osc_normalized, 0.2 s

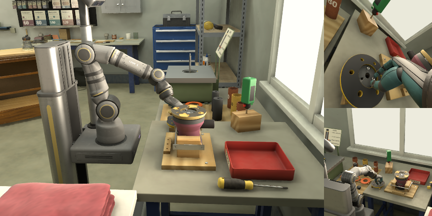R 381 -58 37, 2 -2 -100, 80 -59 3, 4, tips 13 27 104, 14 51 106, 5 37 60. Base. Camera 397 -1211 521, -7 94 -34, 100 7 -2

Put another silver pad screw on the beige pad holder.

[-0.001, 0.000, 0.092, 0.000, 0.000, 0.007, 0.86, 0.000, 0.000, 0.000, 0.000, 0.000, 0.000, 0.000, 0.000, 0.000, 0.000, 0.000, 0.000]
